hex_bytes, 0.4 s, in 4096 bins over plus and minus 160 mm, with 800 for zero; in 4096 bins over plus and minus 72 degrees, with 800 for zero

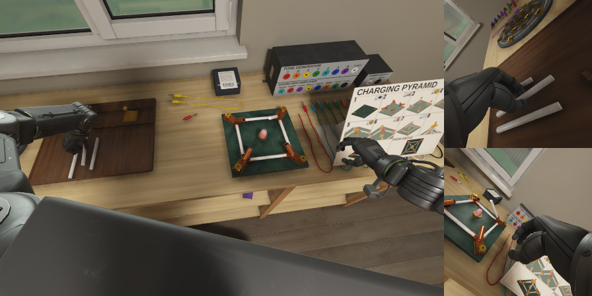R 356 501 266, -8 94 33, -20 -34 92, 20, tips 12 23 104, 20 56 105, 6 55 105, -8 34 56, -18 33 50. L -547 663 379, 0 100 0, 95 0 32, 8, tips 13 -28 104, 21 -48 106, 5 -50 105, -8 -34 52, -17 -33 47. Base. Head 12 60. Camera 694, 0 87 50, 100 0 0

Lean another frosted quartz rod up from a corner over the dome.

8017FC7FC800800800C048008008008008008008008008008008008008008008007FB7FE7E8800800800FFF8008008008008008008008008008018017EC7F47FF7E4800800800800800
